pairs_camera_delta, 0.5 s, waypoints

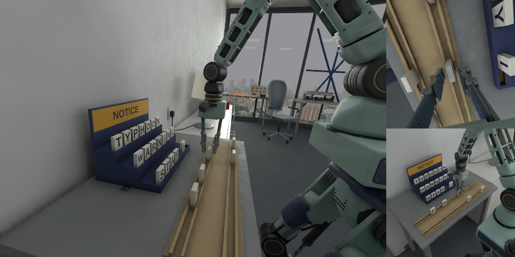R 64 73 677, -5 96 27, -97 -11 21, 30. Base. Camera 312, 6 -96 -28

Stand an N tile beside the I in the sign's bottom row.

position x=-1 y=+8 z=+2 rotation rx=+0.0 ry=-0.1 rz=+0.1 | base forward=+0 left=+0 turn_left=+0.0
